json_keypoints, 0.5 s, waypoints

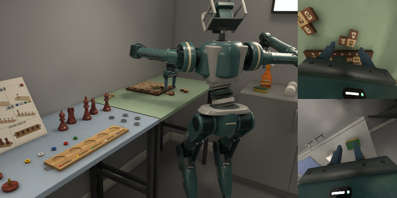R 260 -441 1012, 1 -1 -100, 87 50 0, 34. L 364 207 861, 0 0 -100, -55 83 0, 73. Base. Camera -1450 742 1373, 93 -19 -31, -20 -98 2
{"right": {"points": [259.4, -439.7, 1132.4, 236.5, -454.4, 1012.4, 283.5, -427.5, 1012.4]}, "left": {"points": [364.2, 206.2, 981.0, 338.7, 245.7, 861.1, 390.2, 167.8, 860.9]}, "base": [0.0, 0.0, 0.000]}

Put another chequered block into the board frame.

{"right": {"points": [259.5, -439.7, 1132.4, 236.7, -454.5, 1012.4, 283.7, -427.5, 1012.4]}, "left": {"points": [364.4, 205.1, 944.3, 339.0, 244.5, 824.4, 390.7, 166.8, 824.2]}, "base": [0.0, 0.1, 0.000]}
